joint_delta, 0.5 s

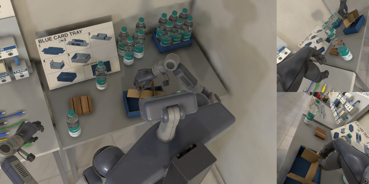R joints 71 52 -64 113 81 -87 -26, 413 -201 166, 2 11 -99, 57 82 10, 0, tips 16 40 124, 25 53 125, 7 52 125, -10 43 56, -22 41 51. L joints 85 73 -77 81 126 -76 -70, 461 351 193, 18 -33 -93, -46 80 -37, 26, tips 15 -26 124, 23 -67 125, 6 -67 125, -10 -40 66, -22 -39 59. Torso joints 537. Base. Camera -308 469 1635, 40 -37 -84, -59 -80 7

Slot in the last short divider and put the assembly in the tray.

R472512480471499482459500t501525488i496488494m498485491r500500499l500500500 L500500500500500500500499i500500500m500500500r500500500l500500500 B500500500
